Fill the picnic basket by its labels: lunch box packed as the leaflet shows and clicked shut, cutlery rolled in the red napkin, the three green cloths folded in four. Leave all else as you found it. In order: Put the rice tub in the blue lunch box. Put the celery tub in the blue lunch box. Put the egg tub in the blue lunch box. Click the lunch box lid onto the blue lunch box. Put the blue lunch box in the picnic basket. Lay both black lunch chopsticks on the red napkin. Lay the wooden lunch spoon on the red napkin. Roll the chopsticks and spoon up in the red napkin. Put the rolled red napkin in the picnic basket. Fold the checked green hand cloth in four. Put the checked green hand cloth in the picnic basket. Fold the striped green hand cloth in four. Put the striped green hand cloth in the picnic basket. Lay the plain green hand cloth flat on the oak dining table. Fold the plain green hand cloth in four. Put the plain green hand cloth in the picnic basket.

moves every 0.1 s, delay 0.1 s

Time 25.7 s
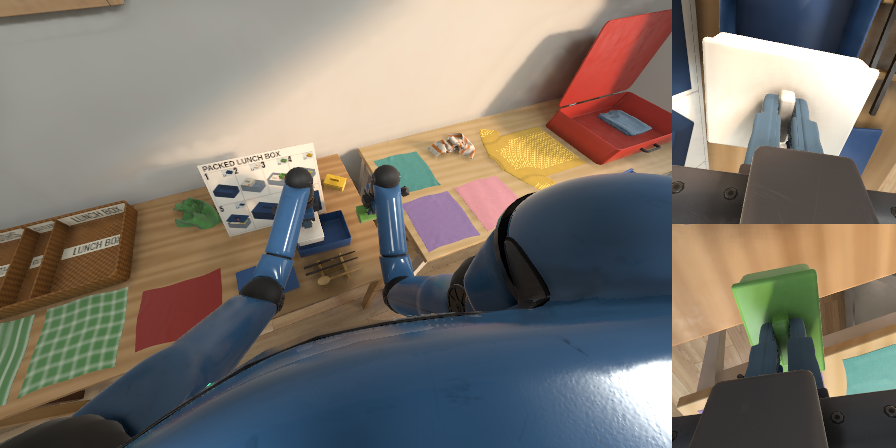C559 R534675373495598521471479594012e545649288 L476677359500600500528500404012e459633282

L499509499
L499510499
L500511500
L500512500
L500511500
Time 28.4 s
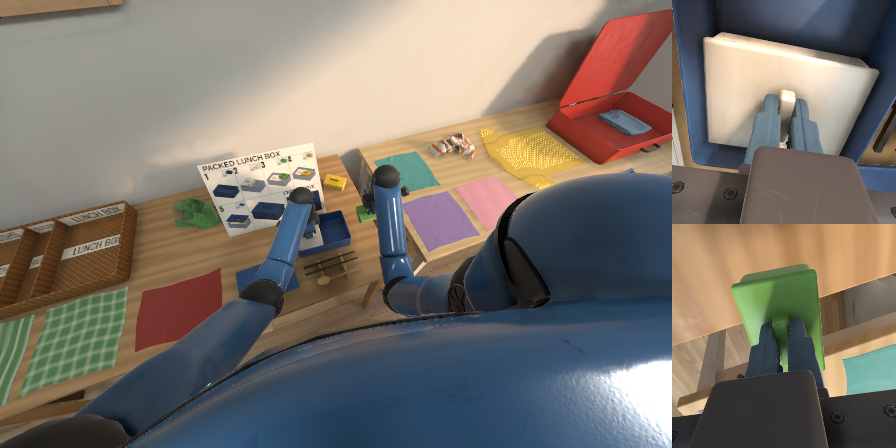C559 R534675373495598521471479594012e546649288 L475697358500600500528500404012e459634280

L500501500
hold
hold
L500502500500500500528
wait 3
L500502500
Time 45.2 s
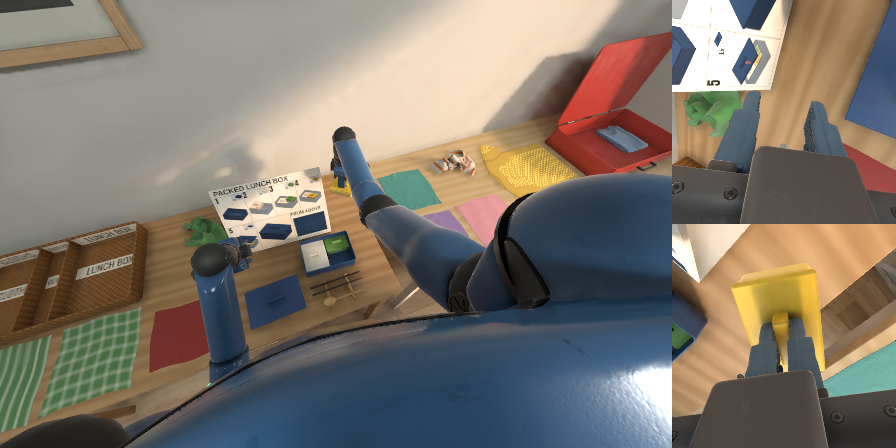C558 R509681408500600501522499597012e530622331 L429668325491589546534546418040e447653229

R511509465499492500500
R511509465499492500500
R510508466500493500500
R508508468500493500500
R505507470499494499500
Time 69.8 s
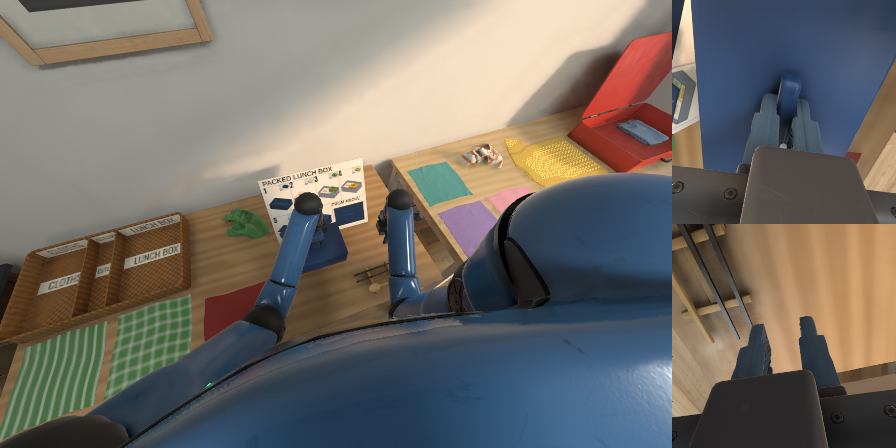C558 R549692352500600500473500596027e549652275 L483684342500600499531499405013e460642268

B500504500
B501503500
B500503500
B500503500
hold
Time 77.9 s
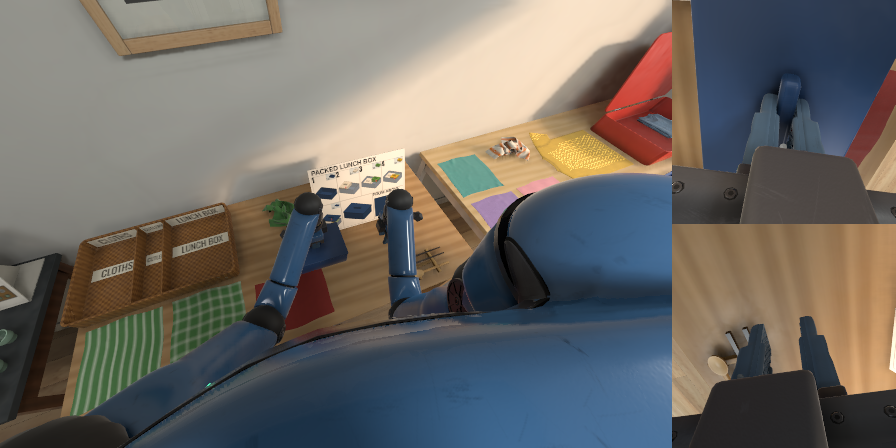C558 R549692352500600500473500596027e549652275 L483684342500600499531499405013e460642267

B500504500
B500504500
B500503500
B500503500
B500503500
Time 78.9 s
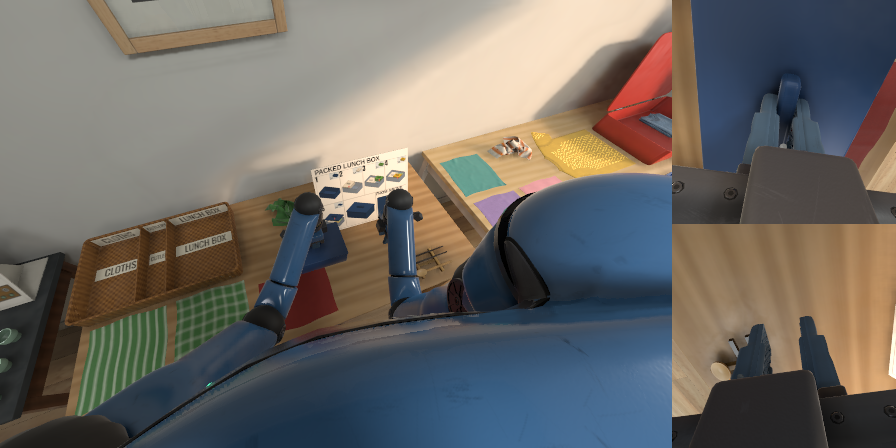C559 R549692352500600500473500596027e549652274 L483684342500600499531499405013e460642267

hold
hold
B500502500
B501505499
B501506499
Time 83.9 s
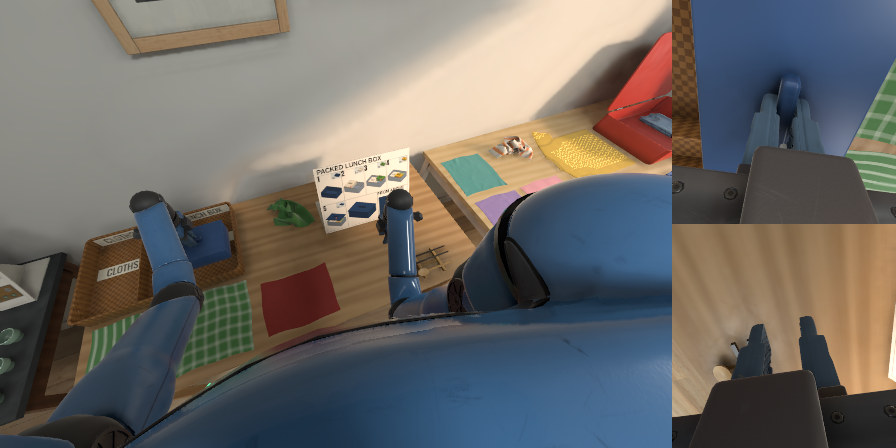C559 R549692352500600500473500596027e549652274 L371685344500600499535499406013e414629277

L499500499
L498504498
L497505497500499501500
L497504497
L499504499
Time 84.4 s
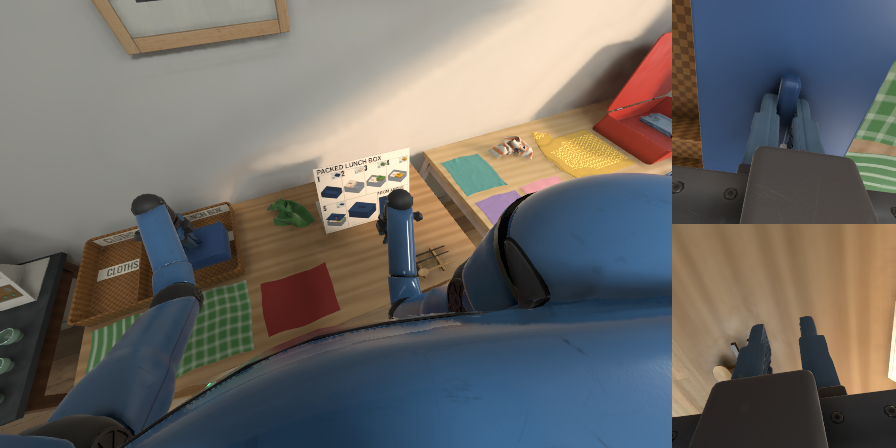C559 R549692352500600500473500596027e549652274 L370688343500600499536499407013e414630277

L500504500
L501504499
L501506499
L501508499
L500508500
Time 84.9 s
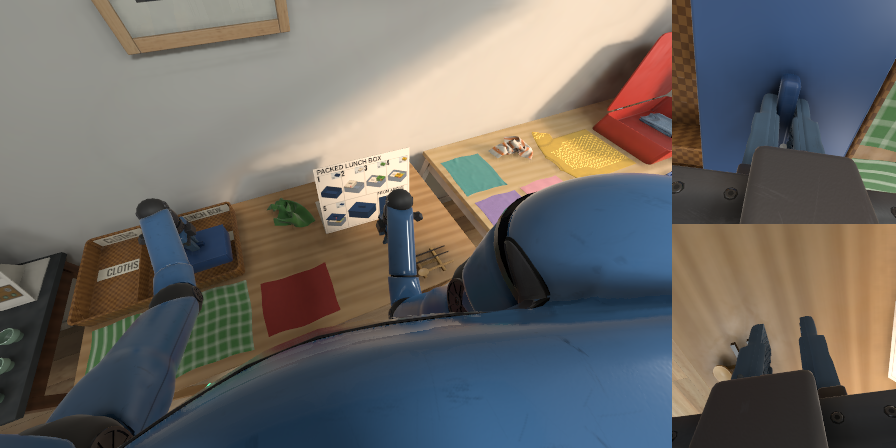C559 R549692352500600500473500596027e549652274 L369693343500600499536499407013e414629277

L500509500
L501510499
L501509499
L501508499
L500507500
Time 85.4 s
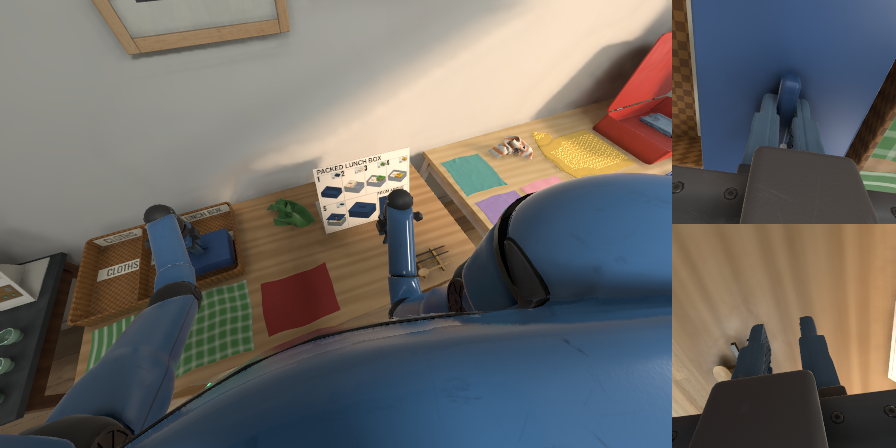C559 R549692352500600500473500596027e549652274 L369700343500600499536499407013e414629277

L500507500
L500505500
L501503499
L501500499
hold
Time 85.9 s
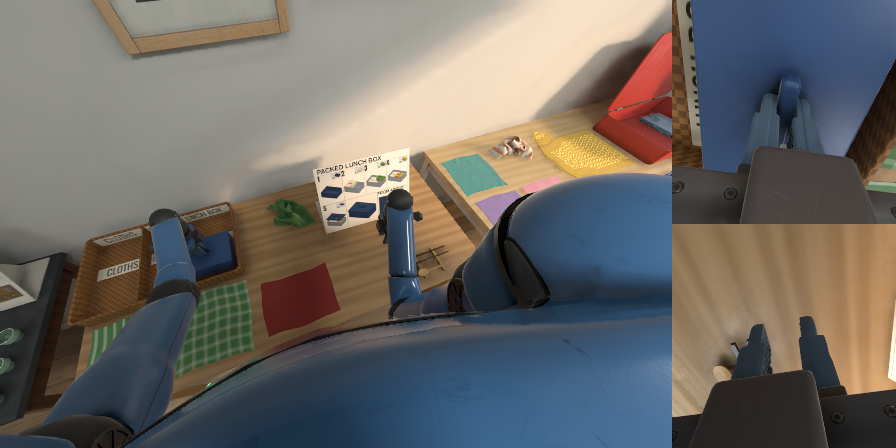C559 R549692352500600500473500596027e549652274 L369705343500600499536500407013e413628278

L501497500500500500500
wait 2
L500498499
L500500499
hold
L500500500
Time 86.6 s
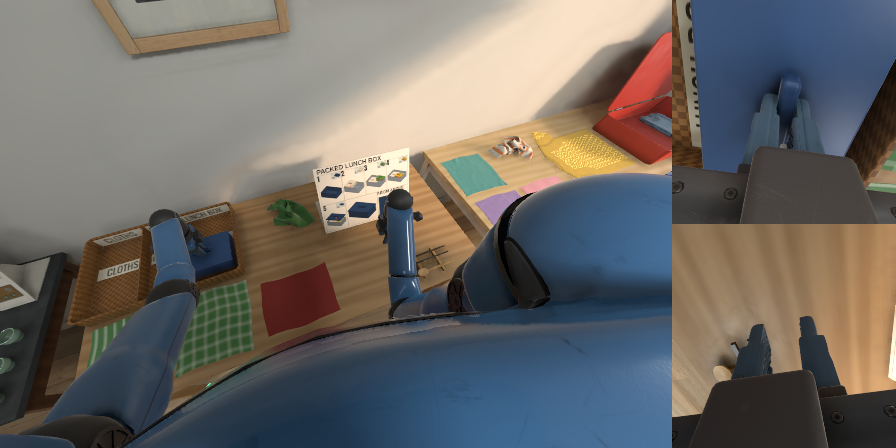C558 R549692352500600500473500596027e548652275 L369706343500600500536500407013e412627279

hold
hold
L500503500500500500526
hold
hold
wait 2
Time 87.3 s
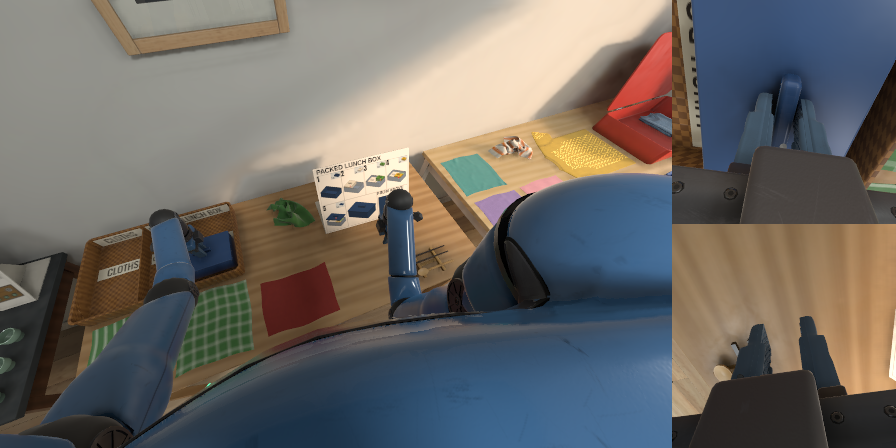C558 R549692353500600500473500596027e548652275 L369706344500600500536500407028e412627280

hold
hold
hold
R511503498500499500503 L501489497
R523507497500498500507 L502476497
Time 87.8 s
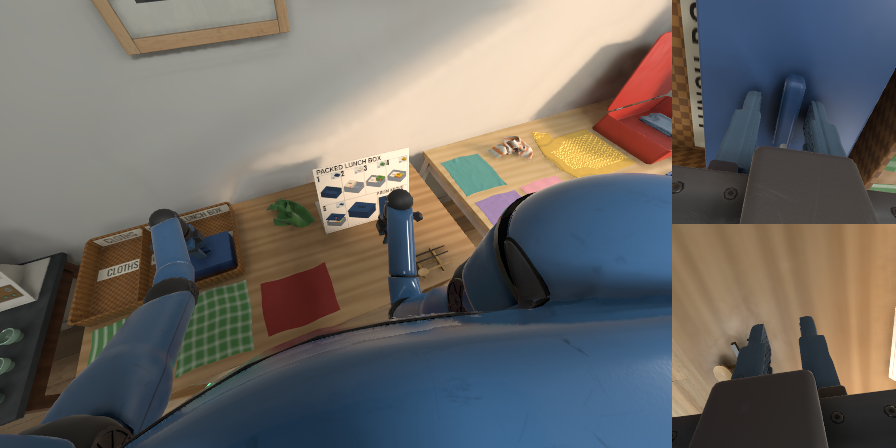C558 R549692352500600500473500596027e548652275 L369705344500600500536500407039e412627279

R528509497 L502473496
R530510496500498500510 L504476493
R532511496500498500500 L507483486
R533511496500498499504 L509490480
R534511496500497499500 L512496474
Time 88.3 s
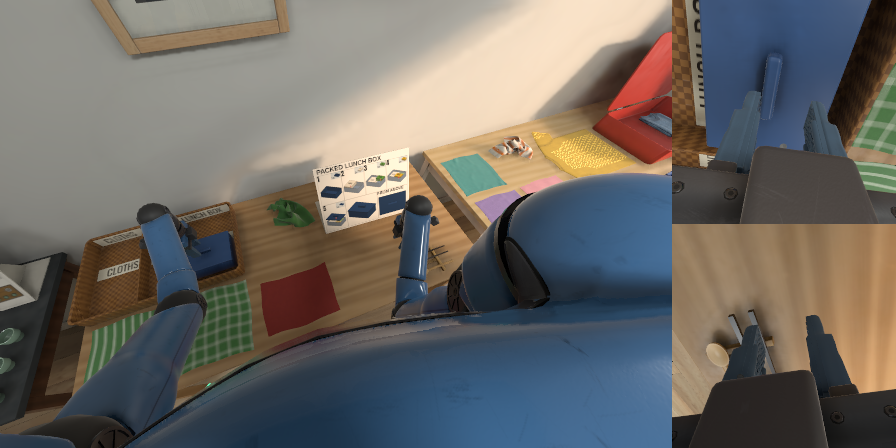C558 R566698350499600500469500595041e550652273 L371693339499600500536500407039e415633274

R534510496500497500503 L514499470
R532510496500498500500 L515500466
R530510497500498499503 L516500464
R527509497500498499500 L518501463
R523508497 L518501462
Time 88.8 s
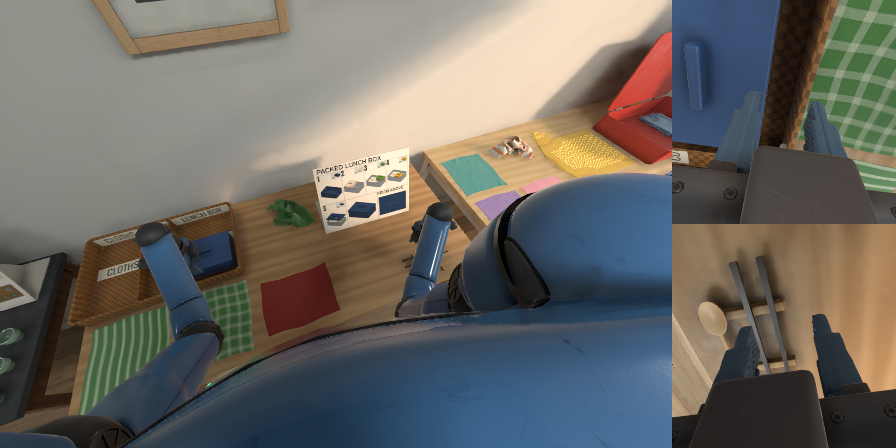C558 R584704349500600500465500594047e553652275 L379692321499600500536501407039e425644259

R517509498500499499500 L517500462
R513510498 L517500462
R511511498 L517500462
R511511498 L517500464
R511512498 L516500466
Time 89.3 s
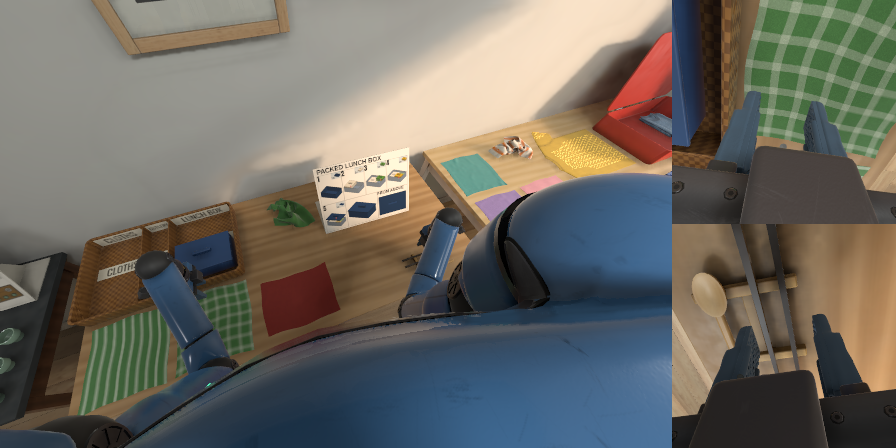C558 R593710347500600500464500593047e555651277 L390692298500600500536500407039e439652237

R510512499 L515500468
R508512499 L514500470499499500500
R507510498 L512500474
R504505499 L507501484
R501501499
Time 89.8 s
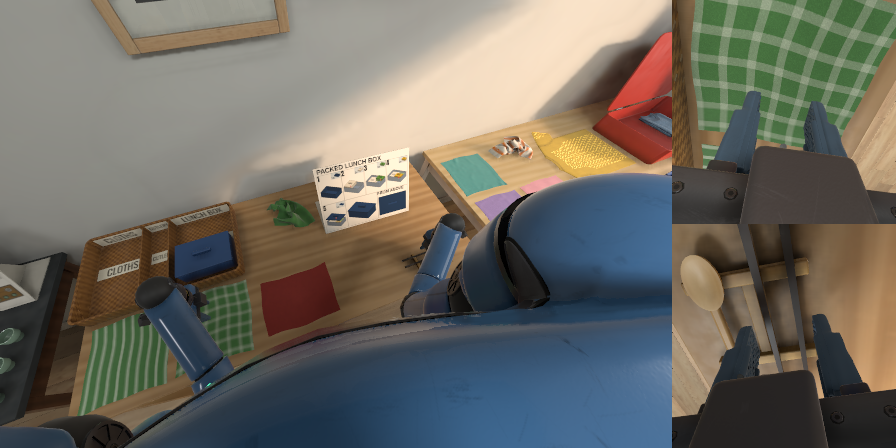C558 R597716347500600500464500593047e556651278 L397692284499600500536500407039e448653226

R500500500 L500500500
hold
hold
hold
hold
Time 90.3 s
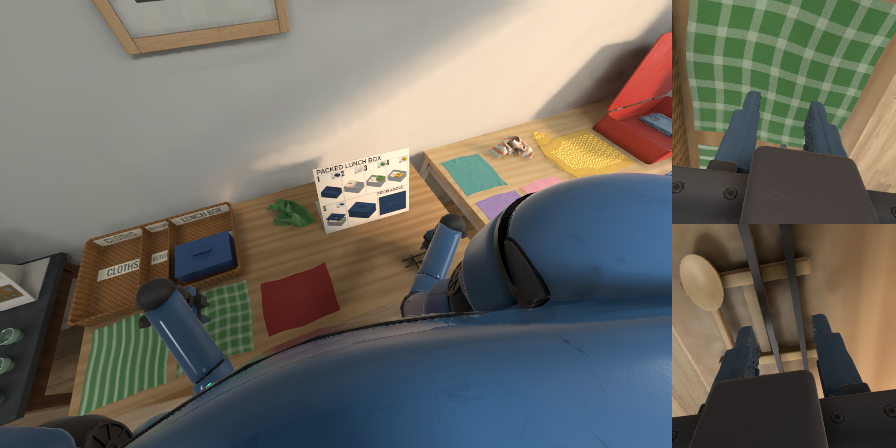C558 R597716347500600500464500593047e556651278 L397692284500600499536500407039e449653226

L499500500
hold
hold
hold
R500504500
R500509499
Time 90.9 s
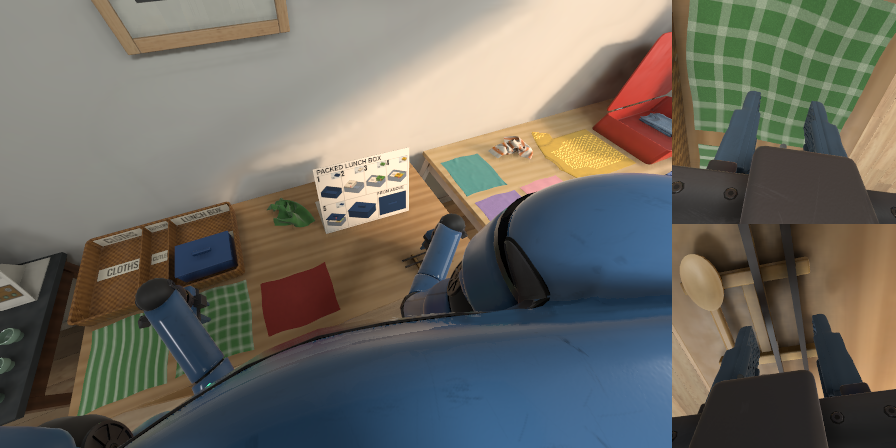C558 R597716347500600500464500593047e556651278 L397692284500600499536500407039e448653226

R499511499
R499513499500500501497
R499512500
R499510500
R500505500
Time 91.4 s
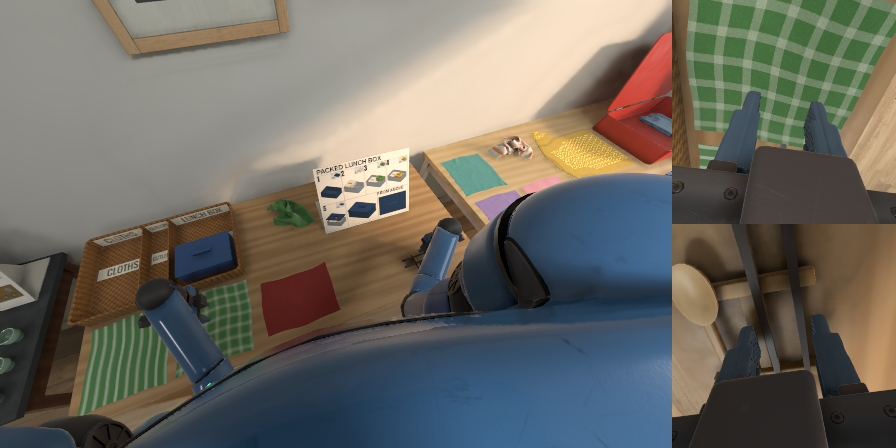C558 R597722346499600500464500593044e557651279 L397692284500600499536500407039e448653226

hold
hold
R500500500501500500495
hold
hold
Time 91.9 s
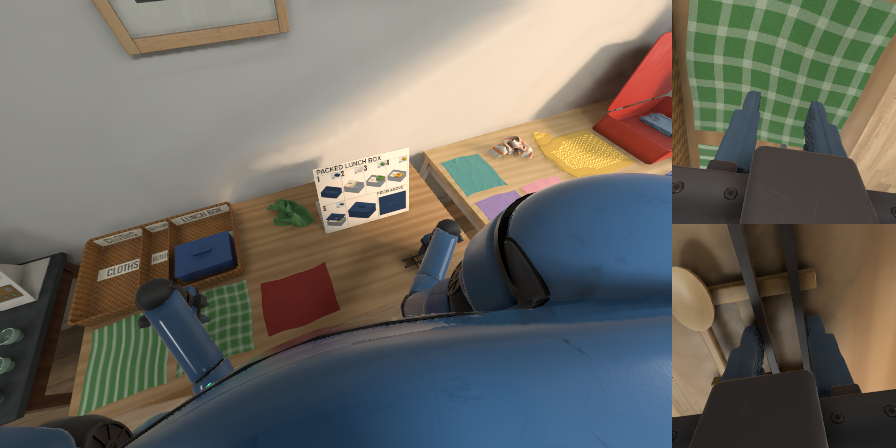C558 R597723346499600500464499593039e557651279 L397692284500600499536500407039e448653226

hold
R500500499500500500494
hold
R500499500
hold
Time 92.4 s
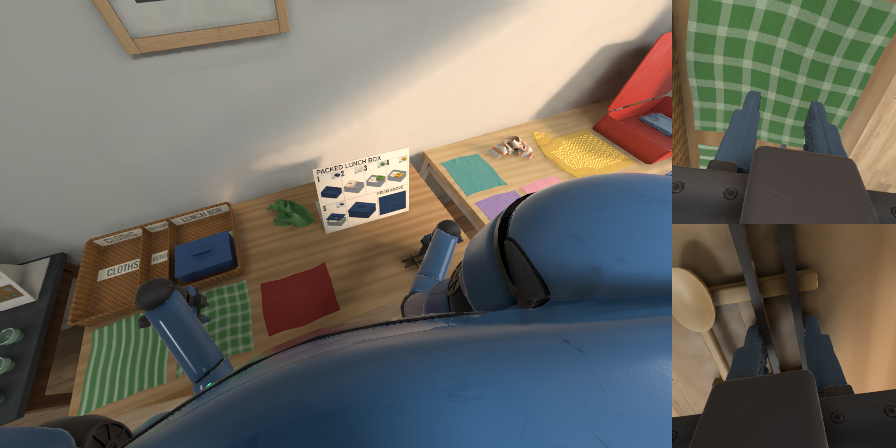C558 R597724346499600501464499593033e556651278 L397692284500600499536500407039e448653226

R500500500500500500494
R500500500
hold
hold
R500500500500500500494
hold
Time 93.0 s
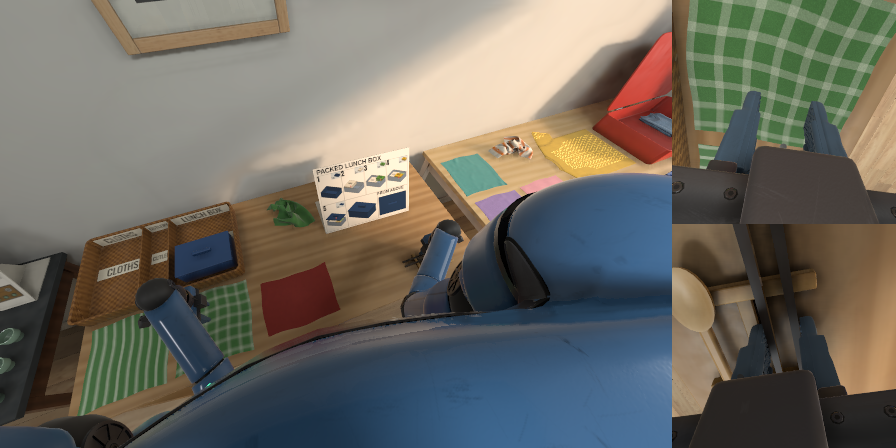C558 R597723346499600501464499593027e556651278 L397692284500600499536500407039e448653226

hold
hold
R500499500500500500494
hold
hold
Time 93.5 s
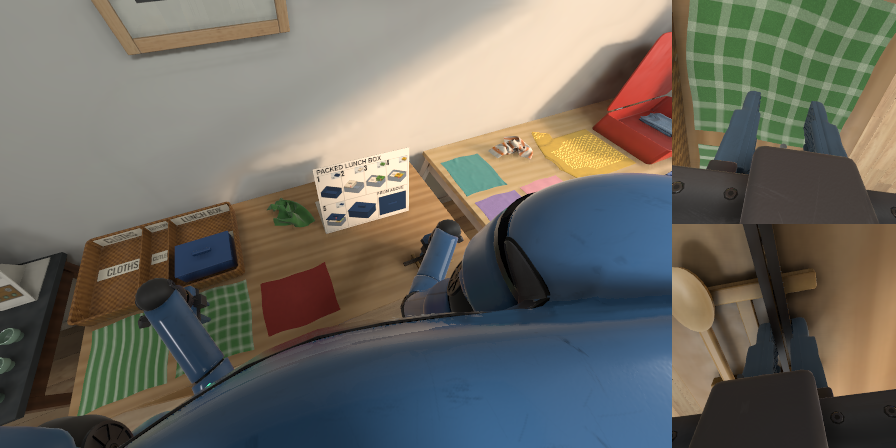C558 R597723346499600501464499593015e556651278 L397692284500600499536500407039e448653226

hold
R500500500500500500495
hold
R500500500500500500496
hold
R500500500500500500496
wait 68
R500490500
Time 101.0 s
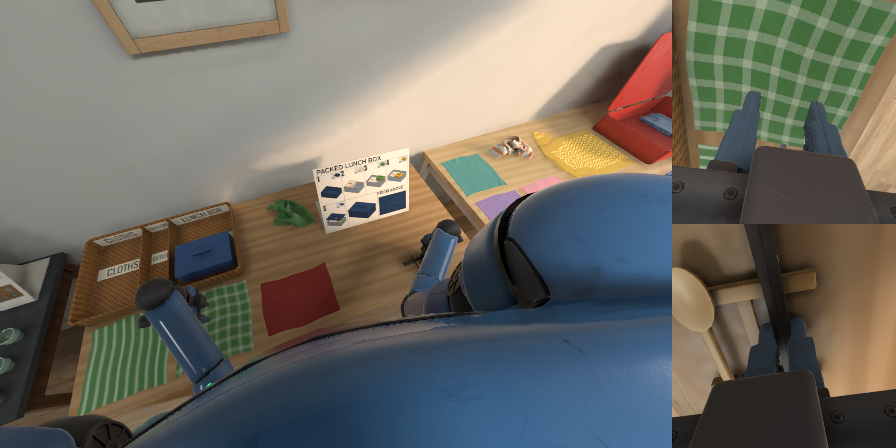C558 R597723346499600501464499593013e557651278 L397692284500600499536500407039e448653226

R499481501
R496480500
R491482499
R484486498
R477490496
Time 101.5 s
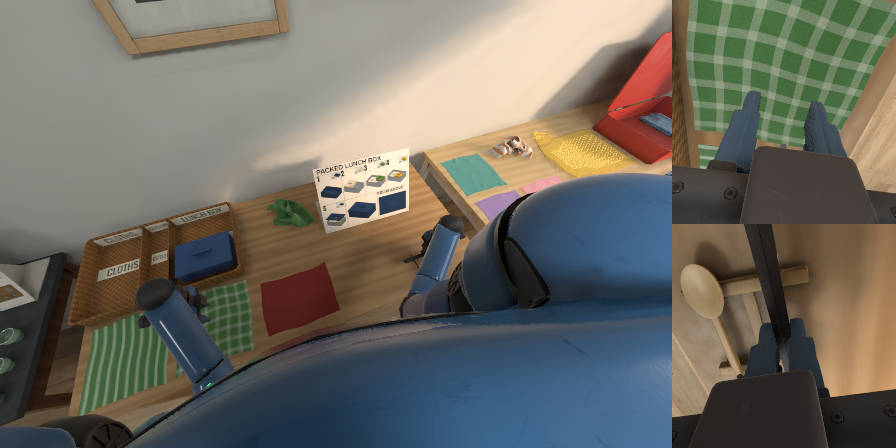C558 R595715346500600501464499593013e555651277 L397692284500600499536500407039e448653226

R470493494
R465495493
R462495493
R461495493
R461495492
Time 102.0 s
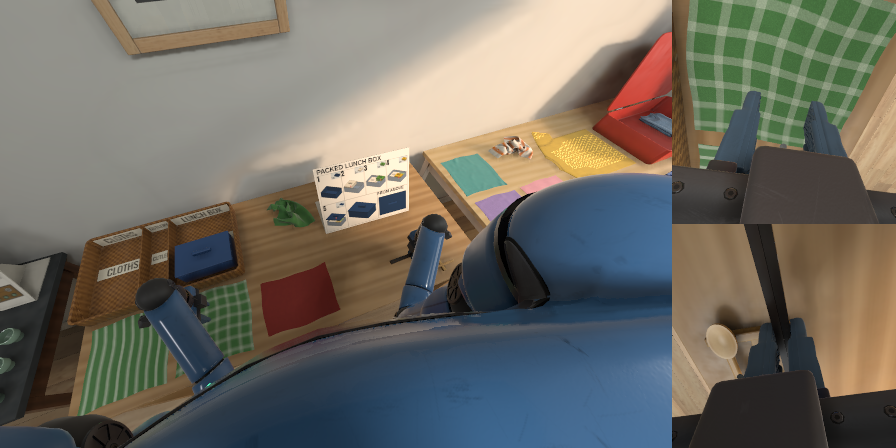C558 R578711343500600501464499593013e550652268 L397692284500600499536500407039e448653226

R461495492
R462496493
R463496493
R464496492
R464497490
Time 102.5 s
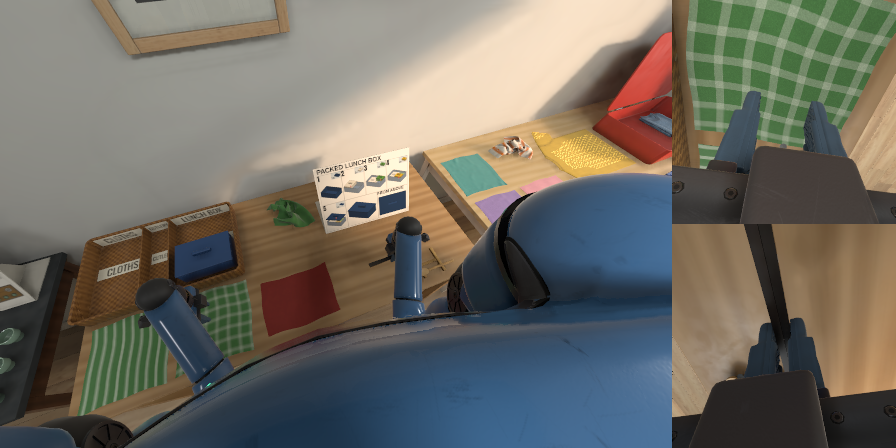C558 R556708339500600501464499593013e548652259 L397692284500600499536500407039e448653226

R463499488
R462500485
R461500483
R460501482
R459502481
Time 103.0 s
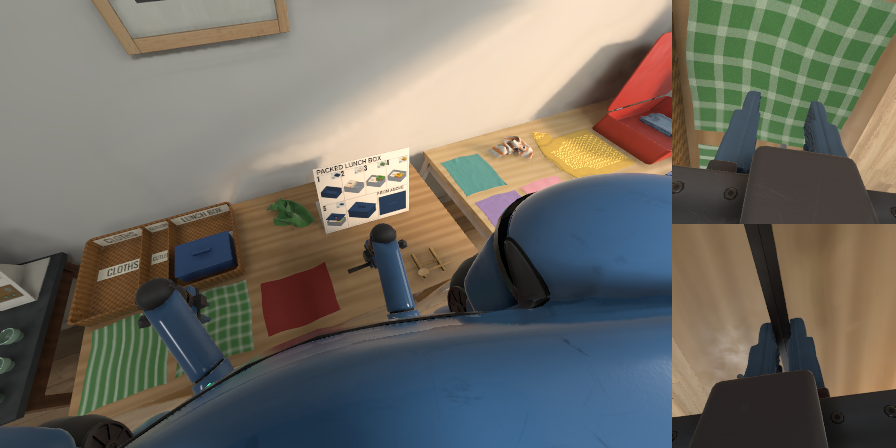C558 R535708332500600501464499593013e551652253 L397692284500600499536500407039e448653226

R459502481
R459502481
R459502481
R459502481
R459501481
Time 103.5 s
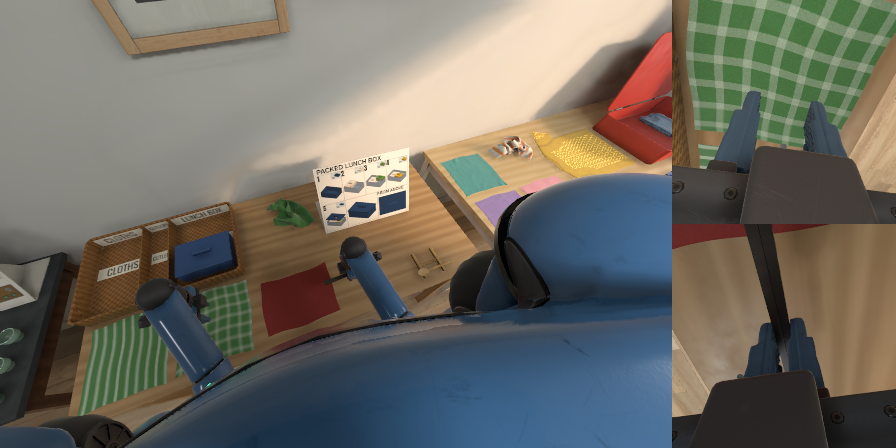C558 R511709320500600501464499593013e556652254 L397692284500600499536500407039e448653226

R459501481
R459502482
R461503482
R463503483
R467505484
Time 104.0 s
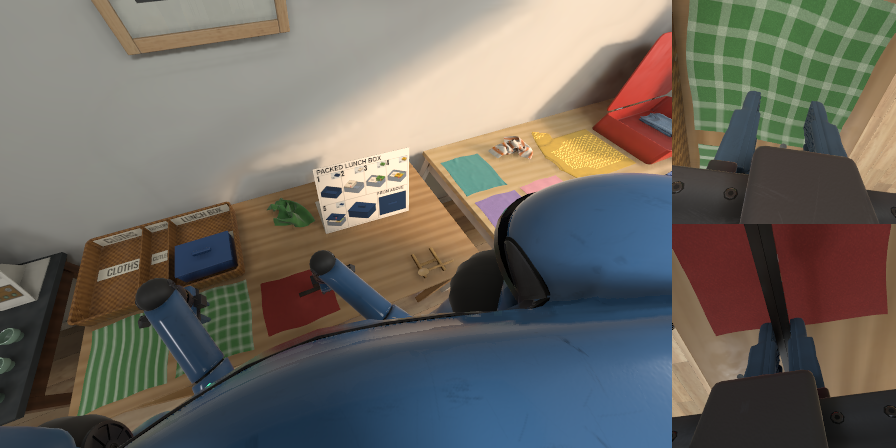C558 R489710309500600501464499593013e552652262 L397692284500600499536500407039e448653226

R471508484
R474510485
R476510486
R479510487
R483511489
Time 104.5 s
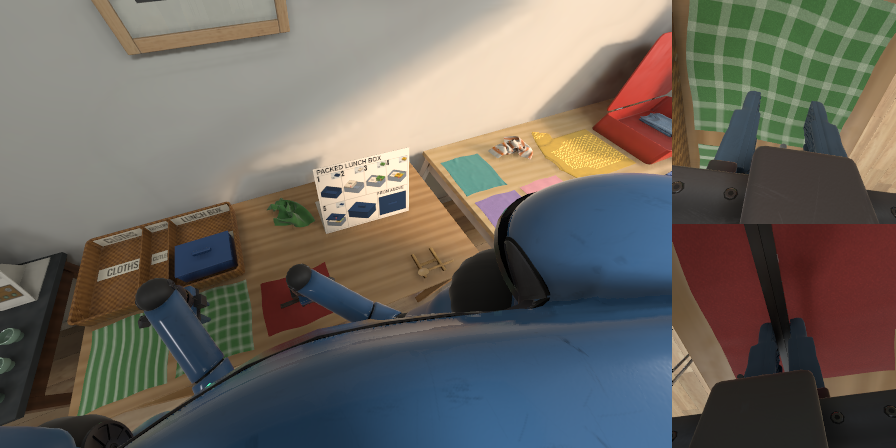C558 R475714301500600501464499593013e547653266 L397692284500600499536500407039e448653226

R488511492
R493511495
R497510498
R499509500
R500506500
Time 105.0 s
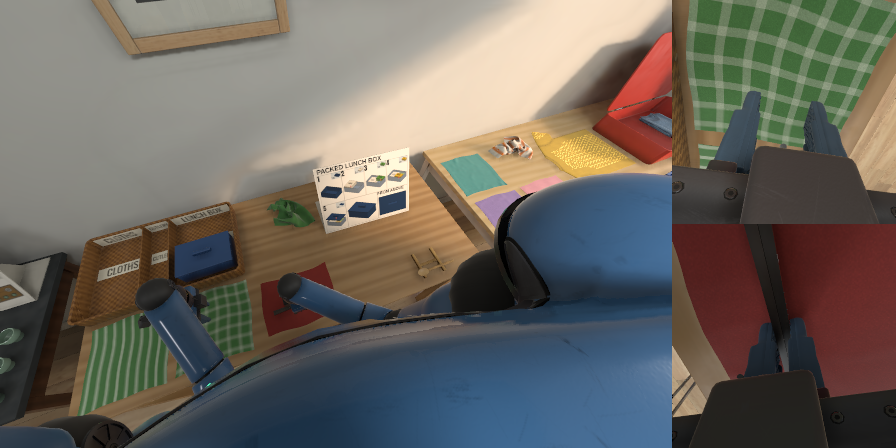C558 R469721297500600501464499593013e543652267 L397692284500600499536500407039e448653226

hold
hold
hold
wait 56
R500502500
R500504500
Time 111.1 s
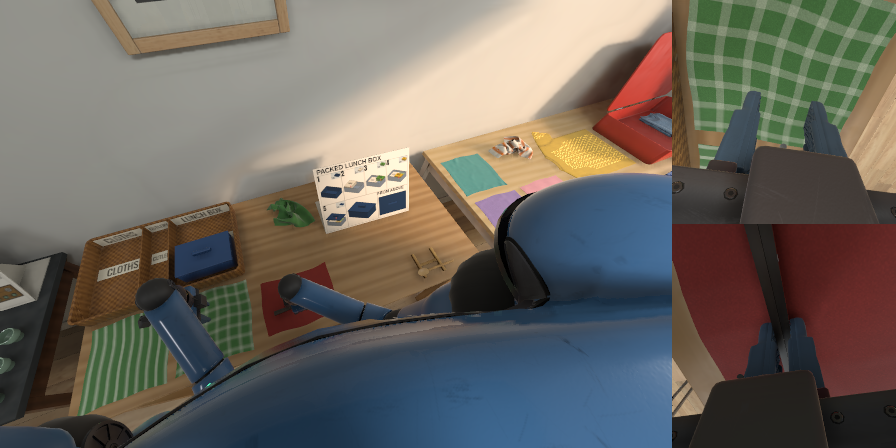C558 R469722297499600501464499593013e543652267 L397692284500600499536500407039e448653226

R500504500
R500504500
hold
hold
hold
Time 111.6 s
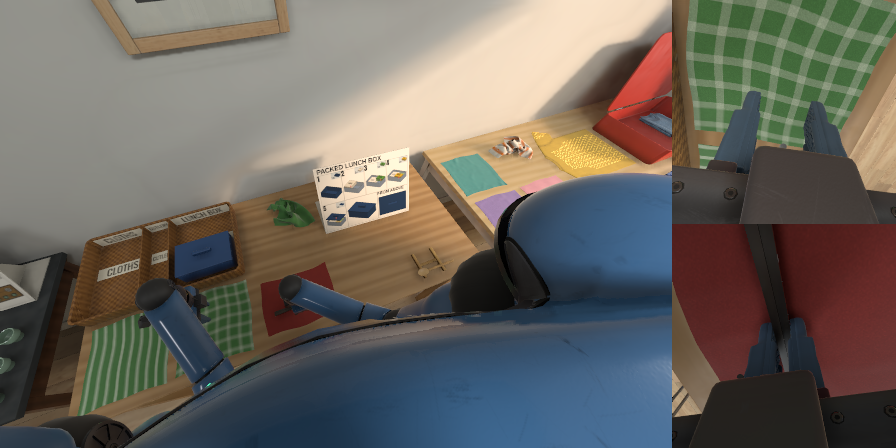C558 R469724297500600501464499593013e542652267 L397692284500600499536500407039e448653226

hold
hold
hold
R500500500500500500512
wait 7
R500490500
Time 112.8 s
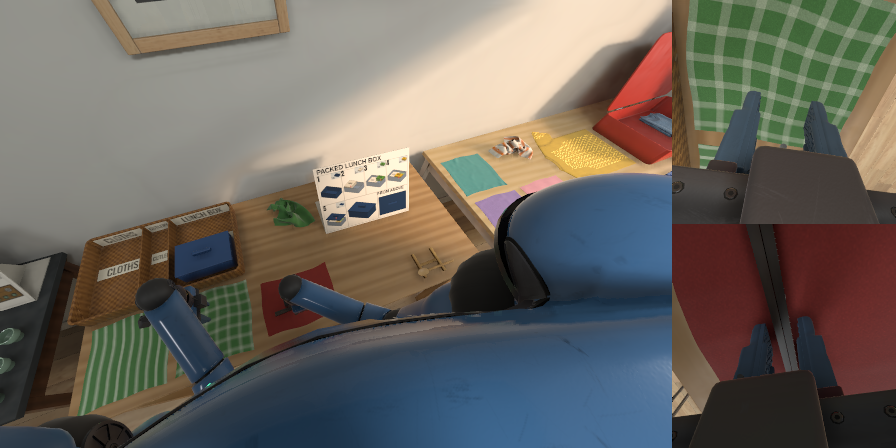C558 R469724297500600501464499593025e542652267 L397692284500600499536500407039e448653226

R501481501
R504479503
R507481505
R513485508
R520489511500500500503
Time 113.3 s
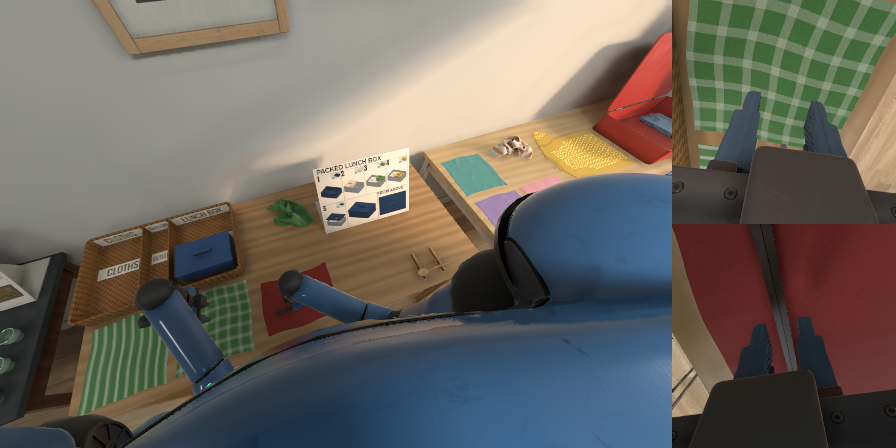C558 R470716299499600501464499593025e544652267 L397692284500600499536500407039e448653226

R526492514
R529493516
R529493517500500499500
R529493517
R531494517
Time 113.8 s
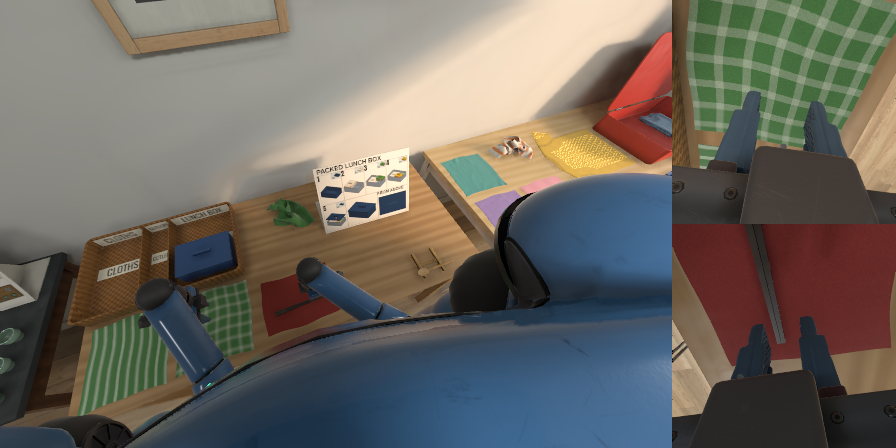C558 R484711307499600500464500593028e551652263 L397692284500600499536500407039e448653226

R533495516
R536496516
R540498516
R542499516
R543499516
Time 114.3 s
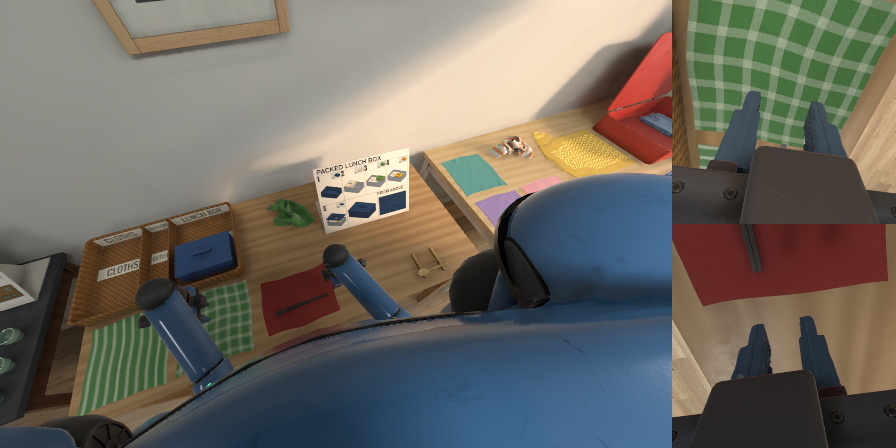C558 R506708317499600500464500593028e557651254 L397692284500600499536500407039e448653226

R544499516
R544499516
R544499516
R544500516
R544500517
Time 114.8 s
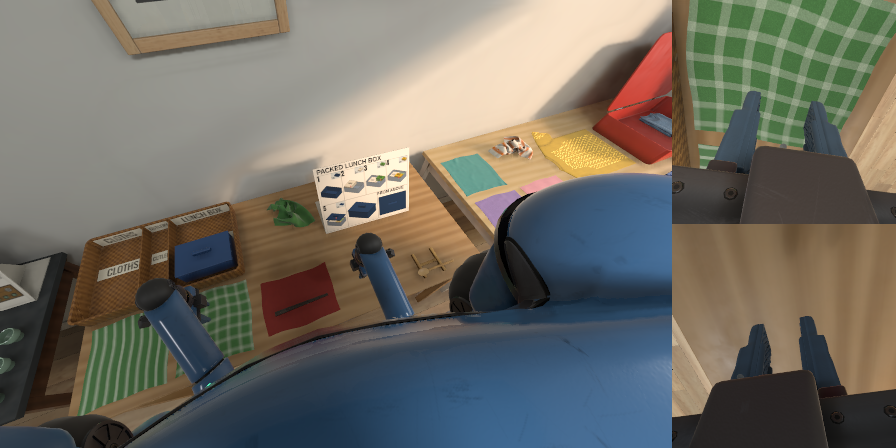C558 R531708326499600500464500593028e552651249 L397692284500600499536500407039e448653226

R544499516
R544499515
R543500513
R543501509
R542502506
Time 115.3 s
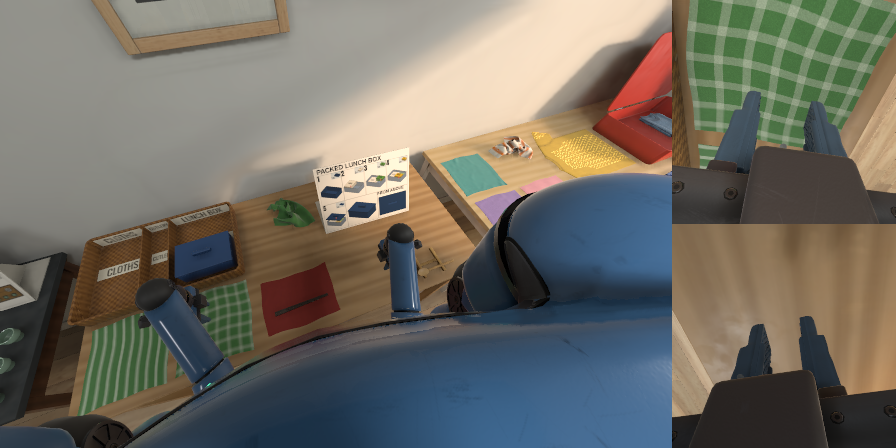C558 R552708333499600500464499593028e548652253 L397692284500600499536500407039e448653226

R541503502
R540503501
R540503501
R540504500
R540504500
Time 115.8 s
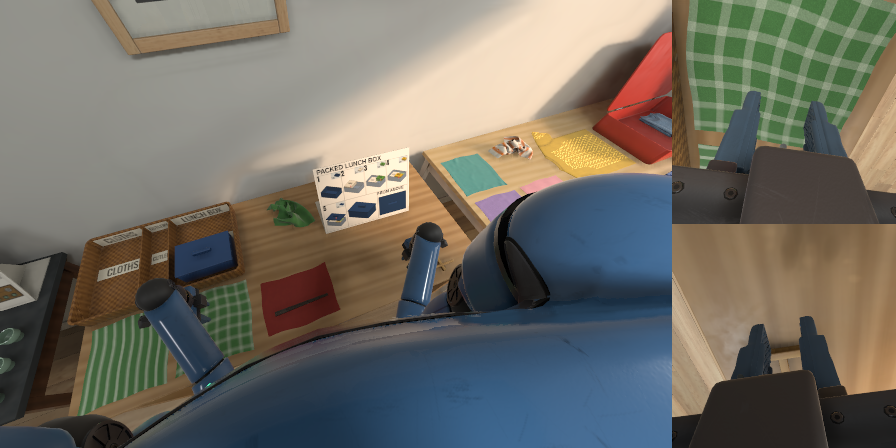C558 R575709334499600500464499593028e546652260 L397692284500600499536500407039e448653226

R540503500
R537504500
R533505500
R526507500
R519510499
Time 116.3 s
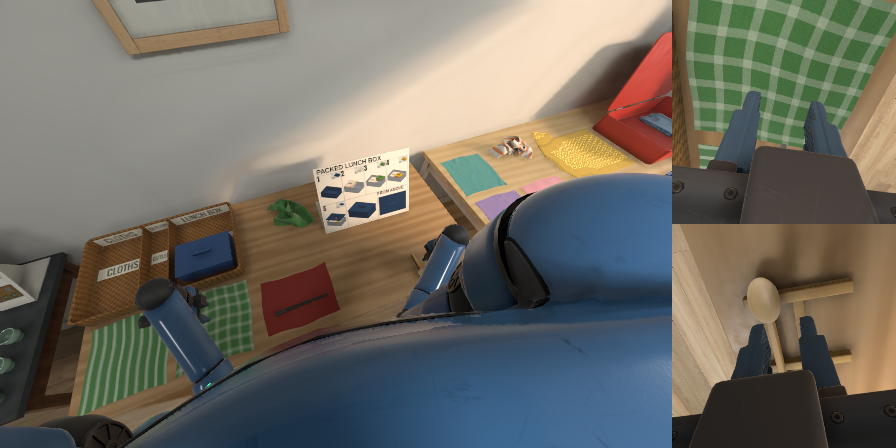C558 R596712334499600501464499593028e551652268 L397692284500600499536500407039e448653226

R514511499
R510511498
R506507499
hold
hold
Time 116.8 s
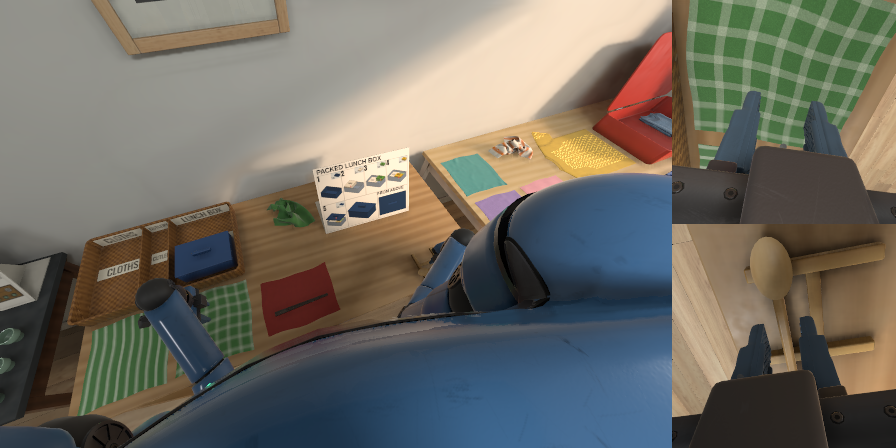C558 R603717333500600500464500593028e553652271 L397692284500600499536500407039e448653226

hold
hold
R500503500
R500507500
R500509499
R500510499
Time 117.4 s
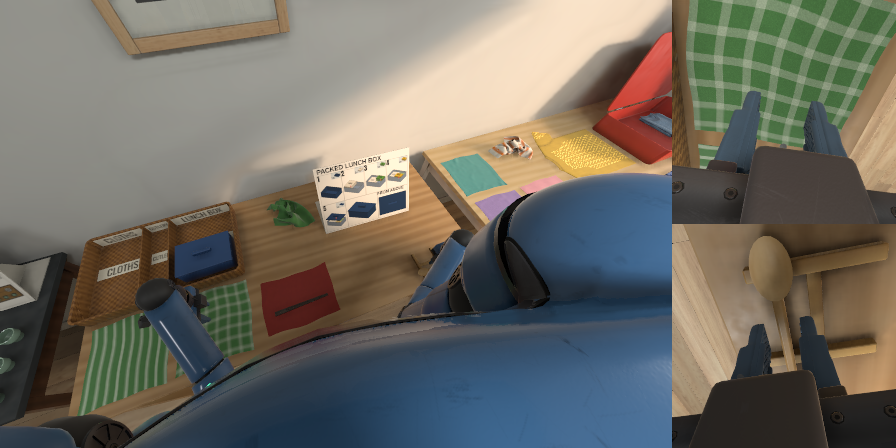C558 R603719334500600500464500593028e553652271 L397692284500600499536500407039e448653226

R499509500
R500507500
R500504500
hold
R500500500
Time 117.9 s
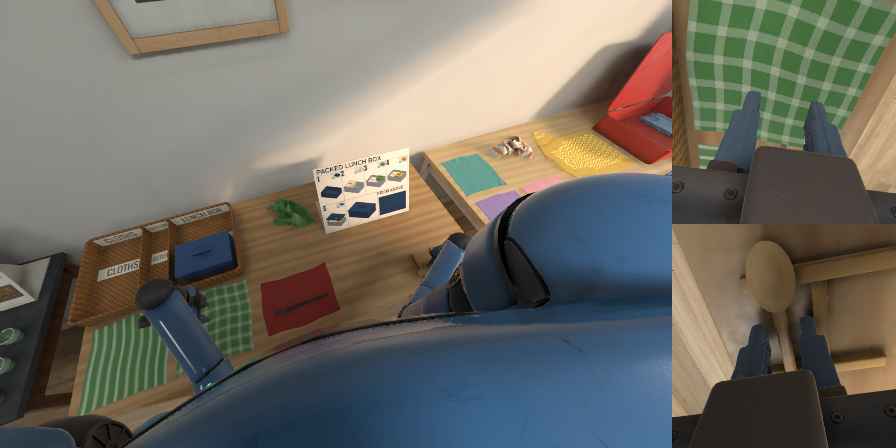C558 R603723333500600500464500593028e554652271 L397692284500600499536500407039e448653226

R500500499500499500492
hold
hold
hold
R500500500500500500492
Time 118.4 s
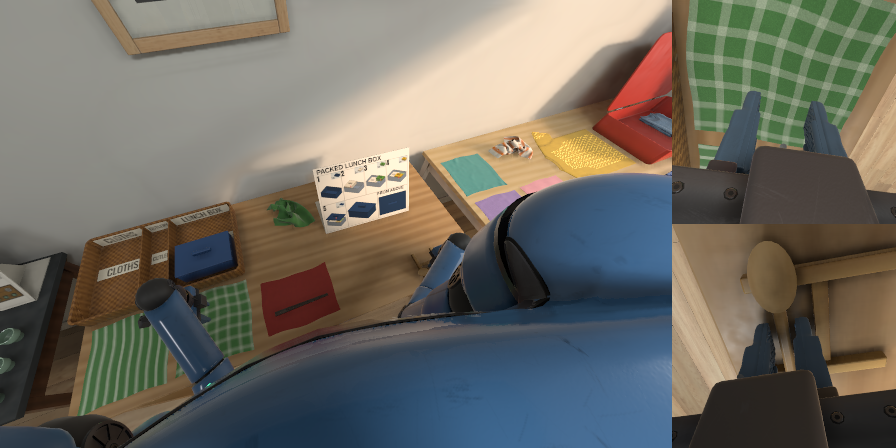C558 R603723333500600500463500593020e553652271 L397692284500600499536500407039e448653226

hold
R500499500500500500495
hold
R500500500
hold
R500500500500500500496
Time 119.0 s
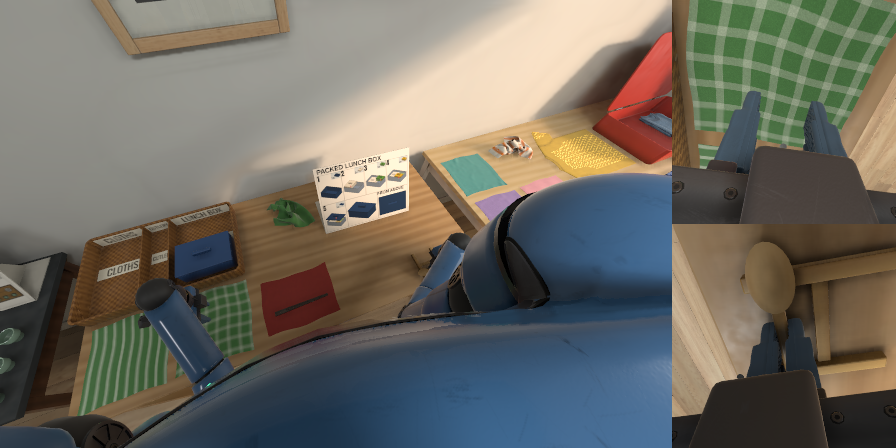C558 R603723333500600500463500593009e553652271 L397692284500600499536500407039e448653226

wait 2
R500490501
R499480502
R495479502
R490482501
R483487501
